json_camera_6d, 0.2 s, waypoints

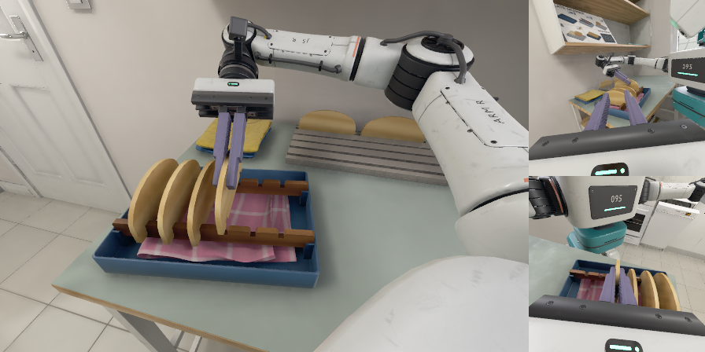R -58 6 328, -7 95 -29, -100 -5 6, 7. L -396 32 208, 87 -30 39, 49 53 -69, 35. Base. Head -37 38. Camera 332, 0 -79 -61
{"right": {"position": [-0.058, 0.006, 0.328], "rotation": [-0.042, -0.294, -0.955, -0.997, -0.052, 0.060], "gripper": 0.007}, "left": {"position": [-0.396, 0.032, 0.208], "rotation": [0.005, -0.792, -0.610, 0.490, 0.533, -0.689], "gripper": 0.035}, "base": [0.000, 0.000, 0.000], "head": [-0.644, 0.662]}

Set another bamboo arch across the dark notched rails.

{"right": {"position": [-0.059, 0.008, 0.329], "rotation": [-0.042, -0.293, -0.955, -0.997, -0.054, 0.061], "gripper": 0.000}, "left": {"position": [-0.396, 0.032, 0.208], "rotation": [0.003, -0.791, -0.611, 0.490, 0.534, -0.689], "gripper": 0.035}, "base": [0.000, 0.000, 0.000], "head": [-0.644, 0.662]}
